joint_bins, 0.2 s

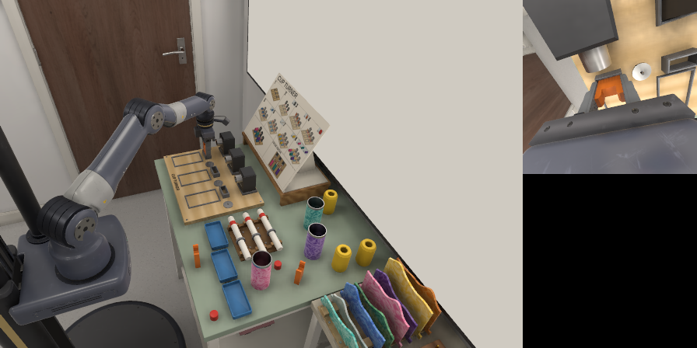R joints -42 72 31 0 77 42, 546 445 54, 0 0 -100, 0 -100 0, 39. Torso joints 538. Base. Camera 260 -776 977, 31 70 -65, 93 -37 5

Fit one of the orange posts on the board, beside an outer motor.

128 128 129 128 127 128 149 128 128 128 128
